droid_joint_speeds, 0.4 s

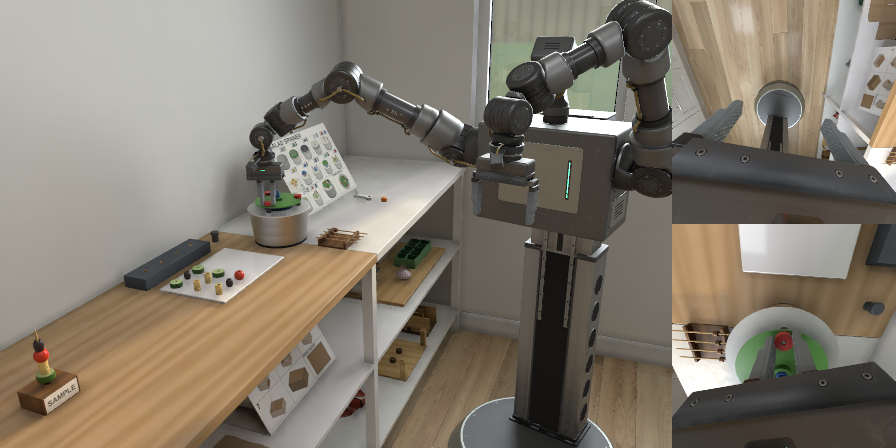R joints -40 136 -54 71 19 53 -81, 358 -780 153, 0 1 -100, 53 -85 -1, 24. L joints 154 -1 -138 105 -26 51 -161, 453 56 300, 0 0 -100, 0 -100 0, 110. Torso joints 729. Base. Camera 1613 592 743, -71 -62 -34, -64 76 -4

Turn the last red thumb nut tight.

[0.16, -0.08, 0.27, 0.03, -0.66, 0.01, 1.55, 1.00, 0.00, 0.00, 0.00, 0.00, 0.00, 0.00, 0.00, 0.00, -0.001, 0.000, 0.000, 0.000]
